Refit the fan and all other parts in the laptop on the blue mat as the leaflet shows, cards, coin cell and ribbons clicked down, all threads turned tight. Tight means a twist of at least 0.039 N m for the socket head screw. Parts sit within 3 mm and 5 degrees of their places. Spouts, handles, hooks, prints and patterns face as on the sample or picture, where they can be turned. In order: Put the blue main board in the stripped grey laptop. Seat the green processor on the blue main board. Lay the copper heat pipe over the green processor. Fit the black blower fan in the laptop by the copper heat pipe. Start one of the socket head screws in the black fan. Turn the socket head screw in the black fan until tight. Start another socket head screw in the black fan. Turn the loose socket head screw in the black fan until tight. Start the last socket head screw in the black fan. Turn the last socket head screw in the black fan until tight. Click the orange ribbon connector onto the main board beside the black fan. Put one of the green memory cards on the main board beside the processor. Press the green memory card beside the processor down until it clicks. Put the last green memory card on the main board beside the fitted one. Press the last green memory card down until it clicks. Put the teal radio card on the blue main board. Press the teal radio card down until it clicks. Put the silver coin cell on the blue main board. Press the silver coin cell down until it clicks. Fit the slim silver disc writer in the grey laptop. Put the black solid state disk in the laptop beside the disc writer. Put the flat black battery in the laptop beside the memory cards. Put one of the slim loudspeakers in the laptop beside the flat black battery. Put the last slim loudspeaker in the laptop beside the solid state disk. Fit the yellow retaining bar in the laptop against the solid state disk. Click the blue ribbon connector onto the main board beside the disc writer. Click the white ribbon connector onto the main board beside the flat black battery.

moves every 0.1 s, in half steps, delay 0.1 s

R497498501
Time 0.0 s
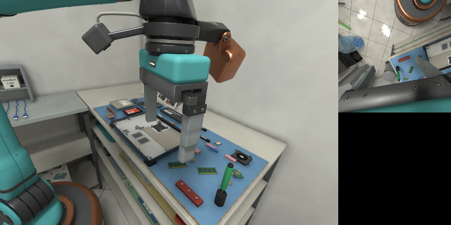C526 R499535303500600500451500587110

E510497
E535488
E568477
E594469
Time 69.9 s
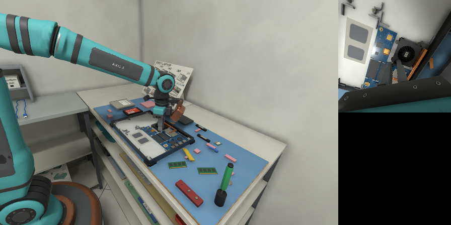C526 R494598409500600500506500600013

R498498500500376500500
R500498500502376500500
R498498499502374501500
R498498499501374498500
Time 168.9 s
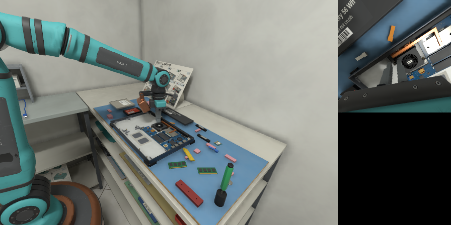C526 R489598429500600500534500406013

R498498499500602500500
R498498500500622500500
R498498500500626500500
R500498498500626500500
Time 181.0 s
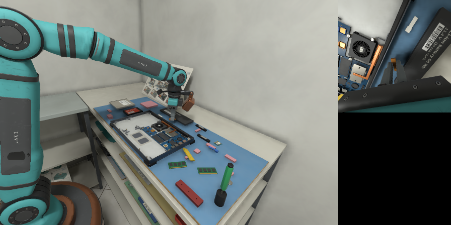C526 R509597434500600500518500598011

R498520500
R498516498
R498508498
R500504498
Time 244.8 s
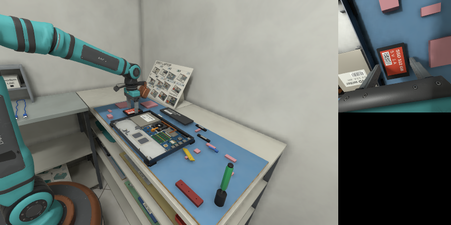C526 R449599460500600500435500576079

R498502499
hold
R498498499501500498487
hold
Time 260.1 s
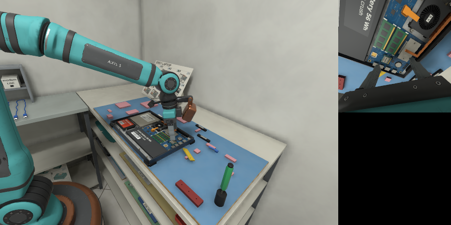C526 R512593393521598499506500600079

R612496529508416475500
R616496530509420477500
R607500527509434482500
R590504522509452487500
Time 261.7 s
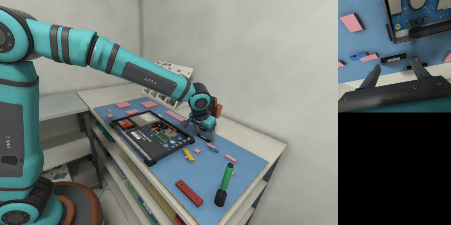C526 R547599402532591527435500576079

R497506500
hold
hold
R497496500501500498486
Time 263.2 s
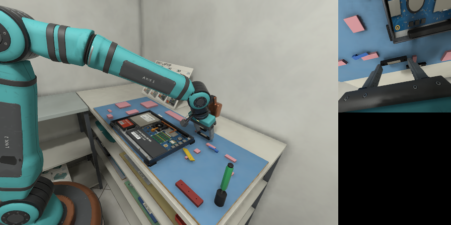C526 R546596401532590528435500576069

R389472448
R378486440
R372496438
R370498436
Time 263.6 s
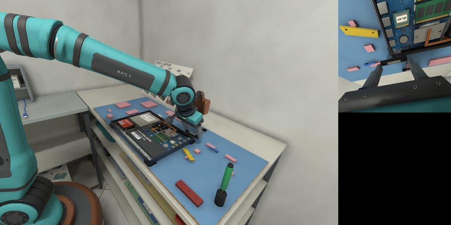C526 R528590392533590528435500576069

R370498437
R373498436499502502500
R374500438
R379500442
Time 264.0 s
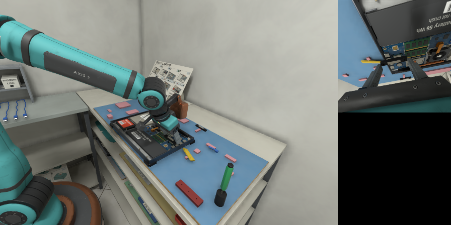C526 R504590380533590528435500576069

R396502449
R418504460
R447508473
R467510483
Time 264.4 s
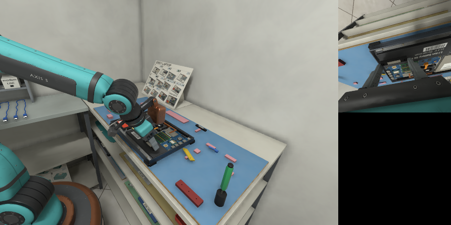C526 R484591371533590528436500577069

R485508493
R493504496
hold
R498498499
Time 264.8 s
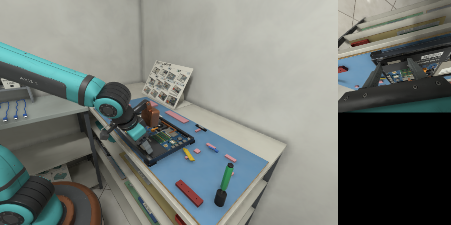C526 R480593369532591527436500577069

hold
hold
R498500499
R498504499
R498508499500500497500
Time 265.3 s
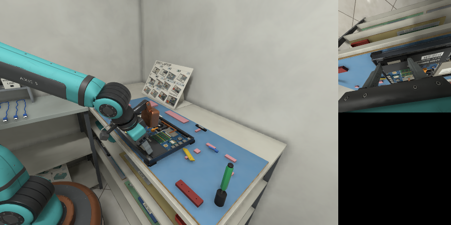C526 R480593368532591527436500577069

R500510500
R499510502
R500510500
R498510499
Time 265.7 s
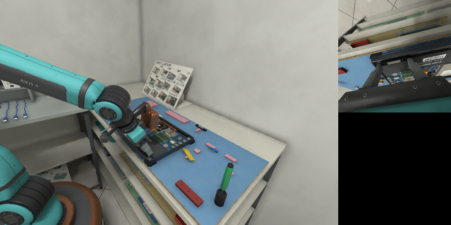C526 R480595369533590527436501577069

R498512499
R497512500
R497508500
hold
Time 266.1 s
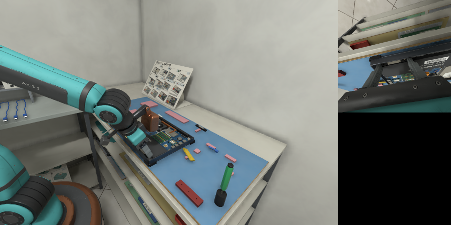C526 R480598369533590527436501577069

hold
R500500500501500498510
R500500500501500498505
hold
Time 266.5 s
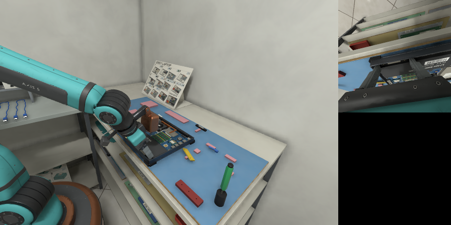C526 R480598369534590528436501577077

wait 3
R498484499
R499470502
R513464513
R531470529500500500505
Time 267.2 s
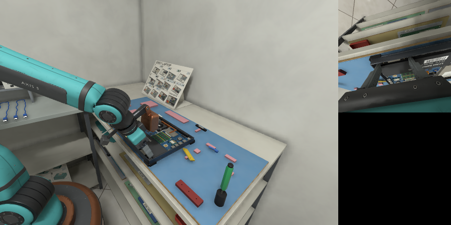C526 R481596369534590528436501577074

R560480550
R582488567500502503500
R597494581
R603498586500502500500
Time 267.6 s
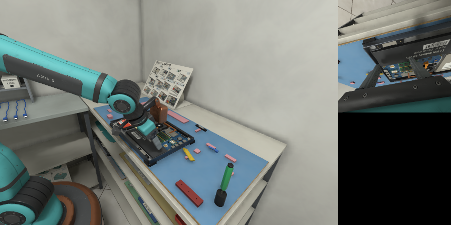C526 R490592377533590527436501577079

R604498588501502498500
R604496588501504498500
R604498587
R605498587500504500500
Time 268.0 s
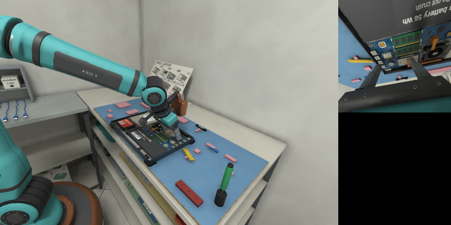C526 R510592393533591526437500578079

R604498588
R603496589
R599498584501502498500
R594500581
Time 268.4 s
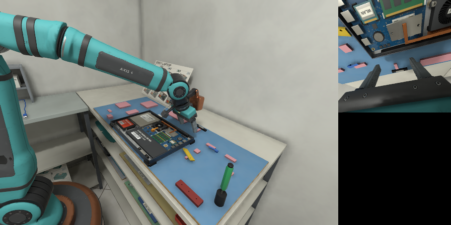C526 R530592410533591525439500579079

R580502567501502498500
R561506552
R537508531
R520508517
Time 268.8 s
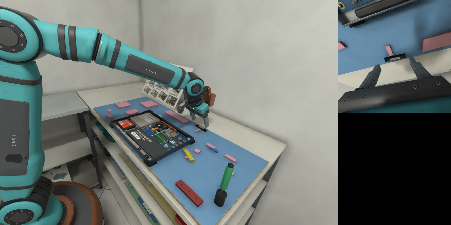C526 R546593423533591525440500580079

R507506508
R502504504
hold
hold
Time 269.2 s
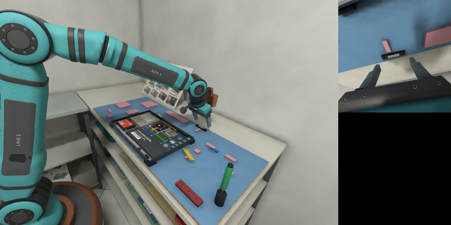C526 R549595425534591525440500580079

hold
R497510500
R497522500
R499526502
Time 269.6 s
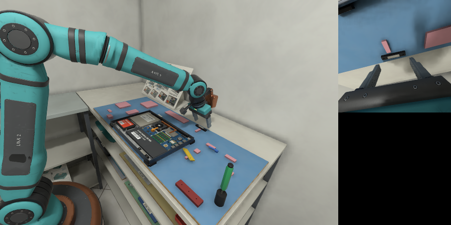C526 R549596425534591525440500580079

R499520502
R497514500
hold
R498502499
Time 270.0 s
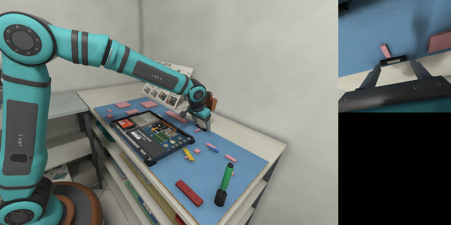C526 R549601426534591525440500580079

hold
R498498499500500500486
hold
hold
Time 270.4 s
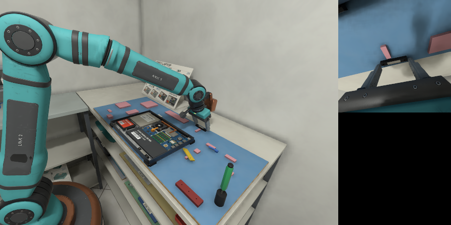C526 R549601426534591525440500580069

hold
hold
R500498500500500500495
hold
hold
R497496500
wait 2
R498490499
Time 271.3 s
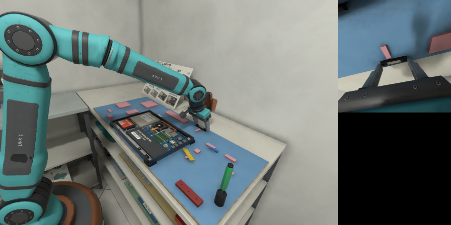C526 R549601426534591525440500580069

R496480499
R491464498
R477454498
R442452494
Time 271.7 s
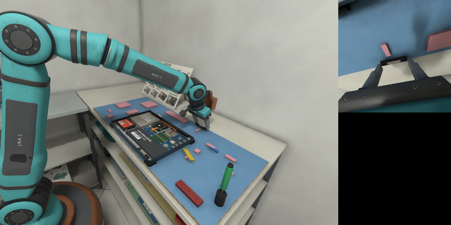C526 R548598425534591525440500580069

R402460491
R370474487500498500500
R356488484
R352496483500498500500
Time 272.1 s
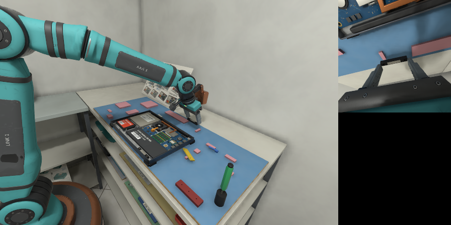C526 R533591424534590526440500580069

R351498484500498500500
R351498484500496500500
R350498485
R353498484499496502500
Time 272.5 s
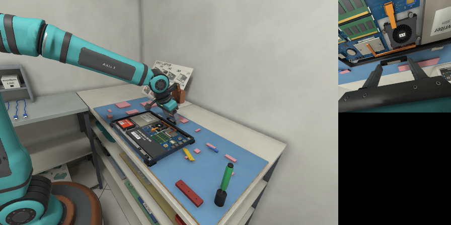C526 R505591421534590526438501579069

R352498484
R352498484500496503500
R352498483
R353498483
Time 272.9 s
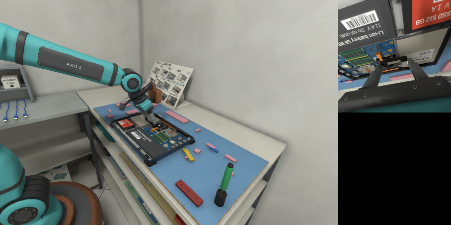C526 R478591418534590526437501577069

R357498485
R375500488
R401504488500498500500
R434508492
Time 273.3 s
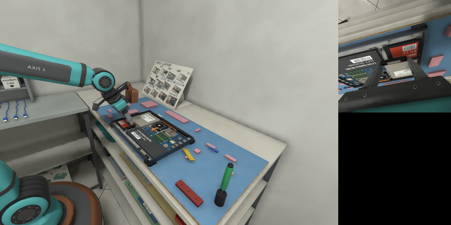C526 R449591415533590527436501577069

R460508495
R482506500
R492506501
hold
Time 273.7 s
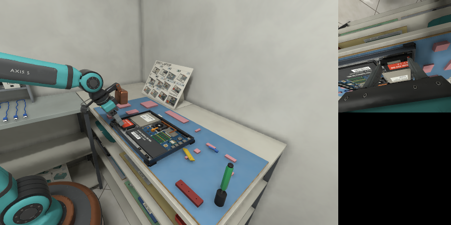C526 R442593414533590527436501577069

hold
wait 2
R500502500
R498506499
R498508499
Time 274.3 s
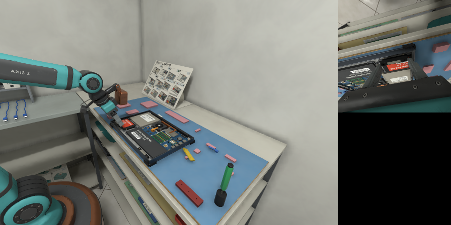C526 R442593414533590527436501577069

R497508500503498500500
R499508502
R500510500
R500510500
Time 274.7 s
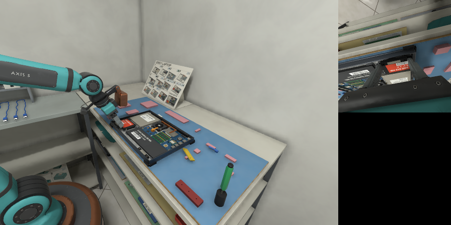C526 R442595414533590528435500576069

R498510499
R498510499
R498508499
R498506499
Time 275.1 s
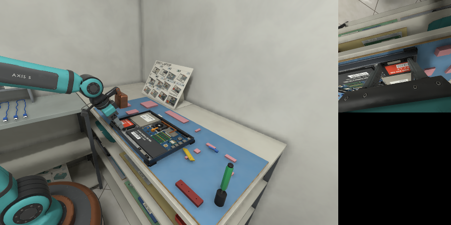C526 R442598414533590528435500576069

R497504500
hold
R500500500500500500510
R500498500500500500505
